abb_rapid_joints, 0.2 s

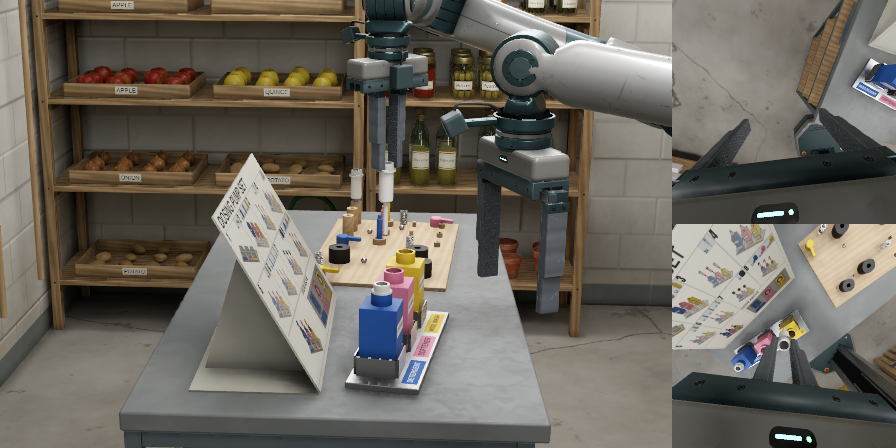R joints 115 38 -99 95 -70 95 -48, 612 -216 287, -1 -1 -100, -97 -25 1, 22. L joints 107 42 -95 82 -79 98 -139, 675 311 254, 0 0 -100, 0 -100 0, 128. Torso joints 711. Base. Camera 1323 1401 679, -35 -90 -27, -93 36 0
T_ROB_R: MoveAbsJ [114.9,37.8,-99.4,95.2,-70.1,94.8,-47.7], vmax, fine, tool0;
T_ROB_R: g_MoveTo 22.1;
T_ROB_L: MoveAbsJ [106.8,42.1,-94.6,82.4,-78.6,98.2,-139.4], vmax, fine, tool0;
T_ROB_L: g_MoveTo 128.0;
Set_torso [710.7];
Set_base [0.0,0.0,0.0];

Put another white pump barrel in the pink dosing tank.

T_ROB_R: MoveAbsJ [114.1,29.5,-98.8,89.7,-69.4,93.6,-45.1], vmax, fine, tool0;
T_ROB_R: g_MoveTo 0.1;
Set_base [0.0,0.2,0.0];
